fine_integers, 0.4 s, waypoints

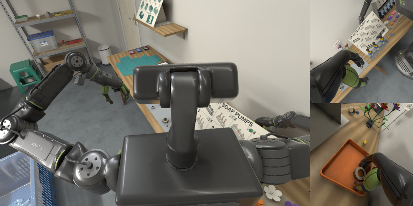R 443 -521 20, 0 0 -100, 90 43 0, 48, tips 15 16 124, 24 78 126, 6 80 125, -10 41 60, -21 39 54. L 379 219 406, 0 0 -100, -16 99 0, 41, tips 15 -19 124, 23 -75 126, 7 -75 126, -10 -41 66, -21 -39 59. Base. Camera -184 35 849, 76 4 -65, -3 -100 -9
44265,-52096,2039,16797,26526,-49,4815,1495,1587,12435,2371,7848,12564,617,7956,12512,-1016,4083,5999,-2123,3932,5358,37921,21896,40579,2592,-31270,33,4093,1513,-1908,12434,2335,-7476,12559,673,-7526,12558,-980,-4070,6626,-2143,-3941,5937,0,0,0

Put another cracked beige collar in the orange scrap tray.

44265,-52096,2639,16970,26376,-42,4797,1507,1500,12434,2366,7786,12561,617,7807,12509,-1016,4096,6321,-2074,3901,5827,37925,21953,40606,2663,-31285,63,4077,1512,-1918,12435,2356,-7509,12557,672,-7436,12556,-982,-4071,6585,-2122,-3939,5906,45,-29,13
